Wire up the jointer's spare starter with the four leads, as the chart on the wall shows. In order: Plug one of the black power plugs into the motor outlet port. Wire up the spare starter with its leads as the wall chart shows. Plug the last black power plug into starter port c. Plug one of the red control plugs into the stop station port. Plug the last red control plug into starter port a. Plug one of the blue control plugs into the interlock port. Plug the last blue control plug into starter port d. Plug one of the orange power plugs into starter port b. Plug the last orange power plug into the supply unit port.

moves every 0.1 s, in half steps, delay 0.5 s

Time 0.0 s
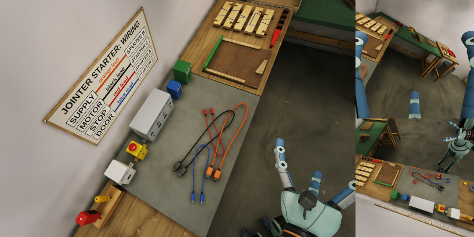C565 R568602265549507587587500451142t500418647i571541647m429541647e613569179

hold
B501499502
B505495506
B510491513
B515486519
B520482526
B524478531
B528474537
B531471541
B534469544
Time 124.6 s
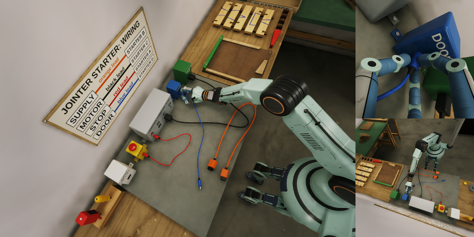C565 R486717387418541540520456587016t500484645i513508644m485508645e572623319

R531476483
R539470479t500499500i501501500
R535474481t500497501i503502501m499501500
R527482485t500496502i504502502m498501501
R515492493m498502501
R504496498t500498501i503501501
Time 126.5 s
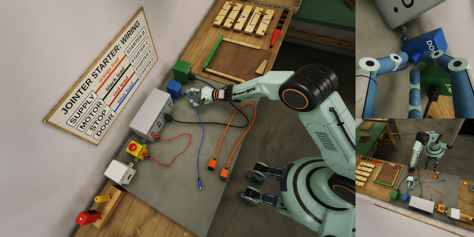C565 R497704373414544525502453588025t500479646i518510647m482510646e581605314

R503500429504460491500
R503500429504460491500
R505498430505462493500
R505500430505462493500
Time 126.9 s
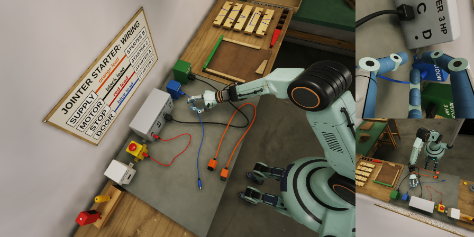C565 R498702357412548503476450583025t500479646i518510647m482510646e583601312

R503500429503462492500
R503500429503462492500
R503498429505462493500
R503498429505462493500
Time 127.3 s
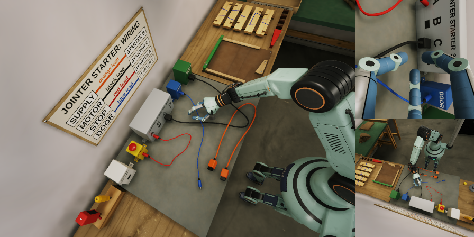C565 R500702341418553481451449571025t500479646i518510647m482510646e583599310

R502498431505464493500
R503500429505462493500
R504500427504462491500
R502500431504464491500
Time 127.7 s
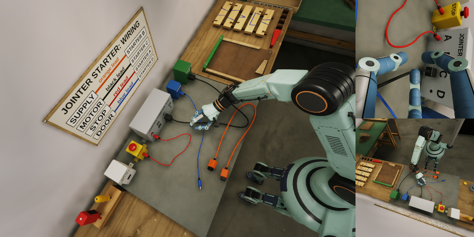C565 R501702325429558461431450552025t500479646i518510647m482510646e581598306

R503498429505462493500
R503500429505462493500
R502506431505462493500
R502512431503464492500
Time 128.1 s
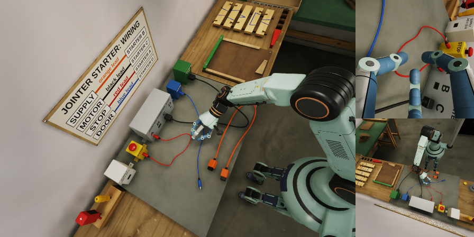C565 R502702309445563445417453529025t500479646i518510647m482510646e578597302

R502522431503464492500
R502532438505464493500
R501540442505462493500
R499544448505466493500
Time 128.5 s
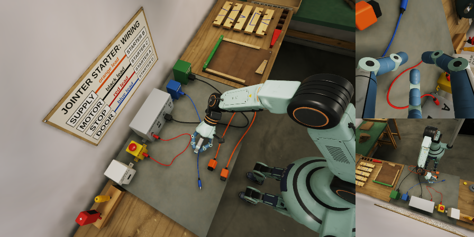C565 R504702294465568435410457503025t500479646i518510647m482510646e574597296

R499534463503474495500
R502522477502484497500
R502510490501492498500
hold
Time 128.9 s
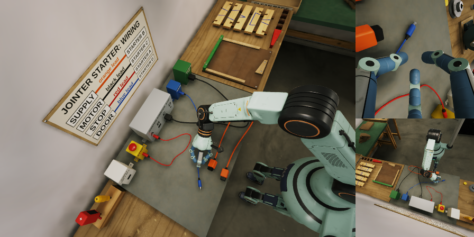C565 R505708279488571431411462476025t500479646i518510647m482510646e566603292

hold
R497510491500498500500
R494520477500496500500
R491530464500492500500
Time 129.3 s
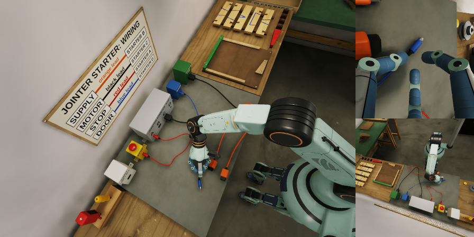C565 R506714272502573432415466461025t500479646i518510647m482510646e561607289

R491536457500490500500
R495534465
R498524479
R501520488
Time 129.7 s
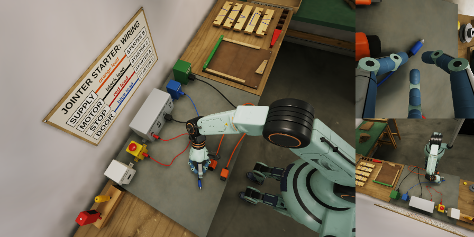C565 R506716270504573432415466459025t500479646i518510647m482510646e560608288

R500516490
R499510494
R499506497
Rt500502501i496498500m503497500
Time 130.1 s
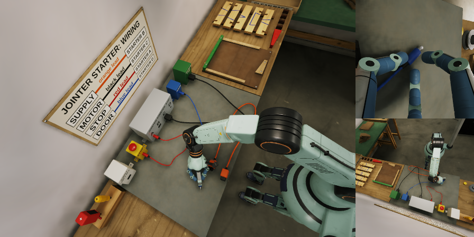C565 R504723263507573432418466455025t500479646i518510647m482510646e555613285

hold
R499506497t500502501i495497500m503497500
Rt500499500i498499499m500499499
Rt500501499i495497497m504497497
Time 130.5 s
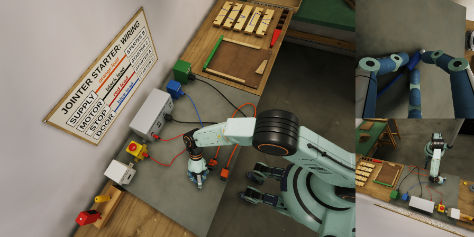C565 R504725261507573432417466455024t500481645i518510647m483511646e555614285

hold
Rt500502500m504496498
hold
R498504499
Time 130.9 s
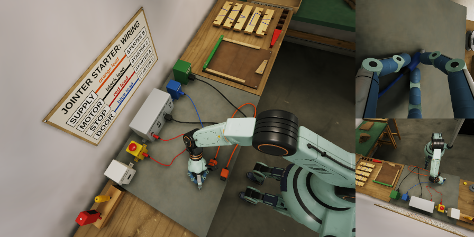C565 R504725261507573432417466455017t500485646i514508647m485509646e555614285

hold
hold
hold
hold
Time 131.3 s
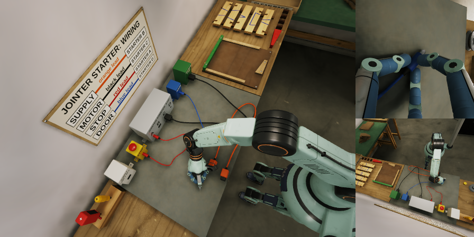C565 R504725261507573432417466455014t500485645i511506644m486509645e555614285

R500498500
R500490500
R500478500t500501499i500500501m502496499
R500470500i501501501m501497500
R501468498
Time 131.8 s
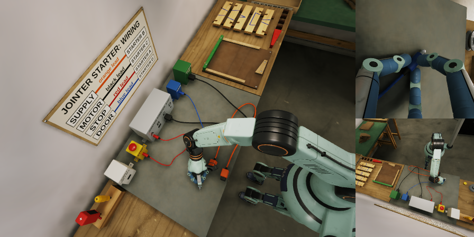C565 R504725261507573432417466455014t500485645i511506644m486509646e555614285

R501470498
R500480500t500502500m503497499
hold
hold
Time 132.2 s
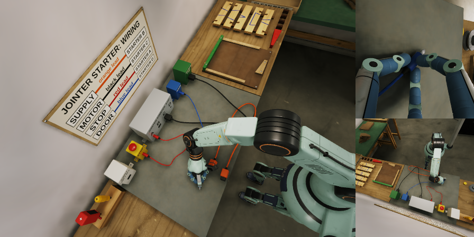C565 R504721261507573432417466455014t500484646i510506645m486509646e556611285

Rt500503499i499499500
R499498502
R495492504501504503500
R491484506502512504500
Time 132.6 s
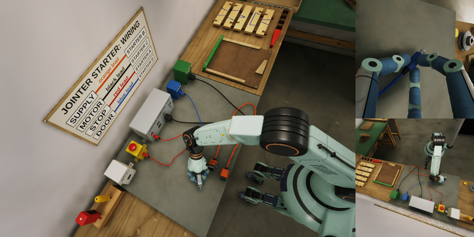C565 R505717261507573432417466455014t500484646i511507645m486508647e558609284

R486470513504522508500
R481460516506528512500
R476454520507534515500
R475456522504534515500
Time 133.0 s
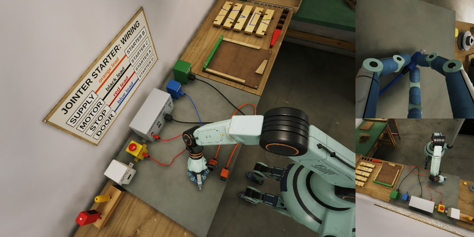C565 R504717261506573432417465456014t500484646i510506645m486509647e558608284

R471460524503534517500
R468464524503534517500
R467470526502534518500
R466476525502534518500
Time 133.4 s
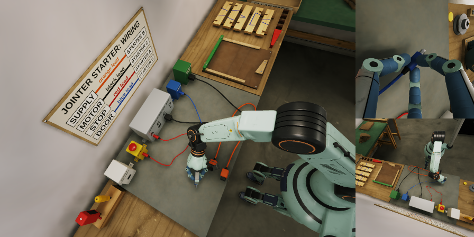C565 R499709265486576436413460472013t500484646i510506645m486509647e565599283

R465480527504534519500
R465482527506532519500
R463484525506532519500
R463486525506534519500
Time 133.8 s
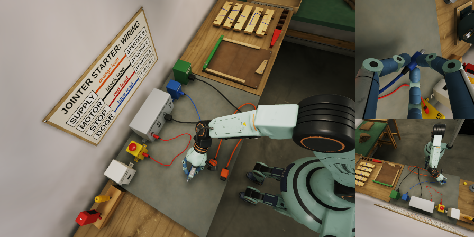C565 R492701270461573444414449493013t500484646i510506645m486509647e572592282

R462484527509534518500
R462482527510534517500
R463484525511534515500t500504499i499499500m504496498
R460484526513536514500i498499499m505496497
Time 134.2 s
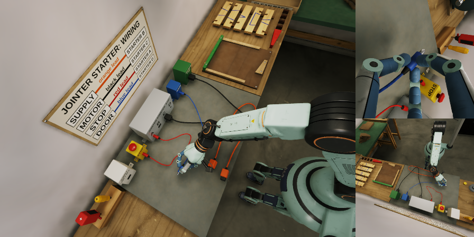C565 R483697276439568458423438511013t500484646i510506645m486509647e575589281

R459482525511534512500t500505498m506495497
R459482525510534510500t500506498i497498499m507495497
R460484526512534508500
R461484524510532507500i498499499m506494497
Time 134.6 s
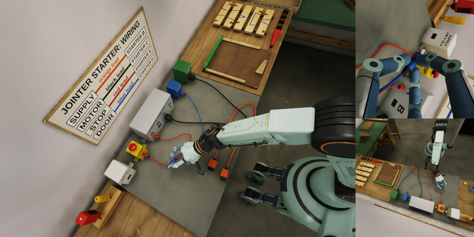C565 R474693283424561480435428524013t500484646i510506645m486509647e576588278

R461484524508530506500
R460484526508532506500
R459484528508532506500
R456484528507534505500i501500500
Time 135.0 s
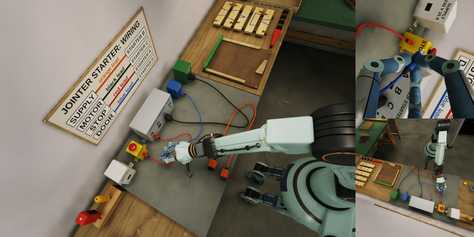C565 R465690289418556506448421533011t500485646i508505644m487509647e573588273

R454490531507536505500
R450494534507538505500
R451500536507538507500t500505497i499500500m505493496
R452506537506538509500
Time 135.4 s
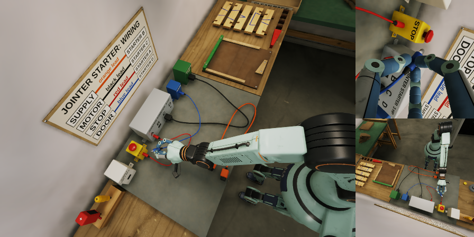C565 R457686295419552528460417538010t500485646i508504644m487509647e569591270

R453510536508538510500
R456512532508534510500
R467510526508526510500
R480506518505516506500
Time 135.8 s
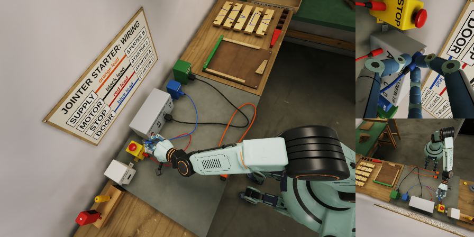C565 R447685303428548551474414544011t500486646i508505644m487509647e560600267

R490504508503508502500t500505498i502501501m505493497
Rt500504499i503501502m504494498
hold
R500498500501500503500i500500499m503496498
